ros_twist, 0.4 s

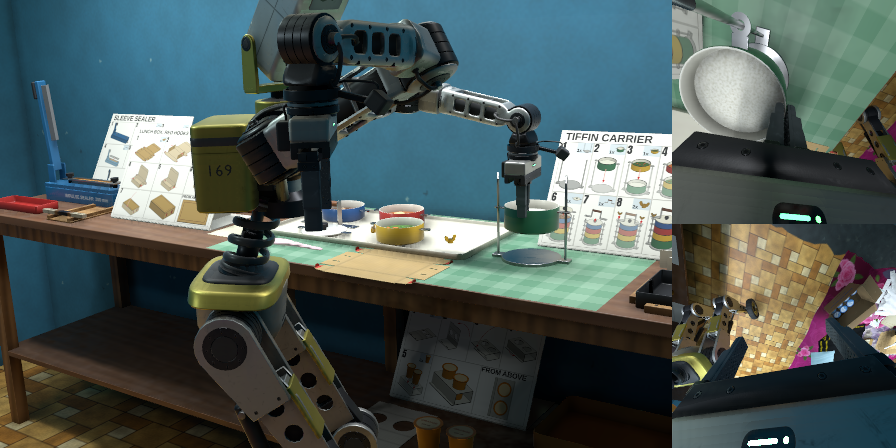R 160 -553 1116, 0 0 -100, 0 -100 0, 110. L 521 299 907, 0 1 -100, -45 -90 0, 4. Base. Camera 279 -1590 1349, -9 97 -23, 100 8 -5

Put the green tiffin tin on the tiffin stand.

right_twist: {linear: {x: 0.000, y: 0.000, z: 0.000}, angular: {x: 0.00, y: 0.00, z: 0.00}}
right_gripper: {position: 0.110}
left_twist: {linear: {x: 0.001, y: -0.001, z: -0.131}, angular: {x: 0.00, y: 0.00, z: 0.00}}
left_gripper: {position: 0.000}
cmd_vel: {linear: {x: 0.000, y: 0.000}, angular: {z: 0.000}}
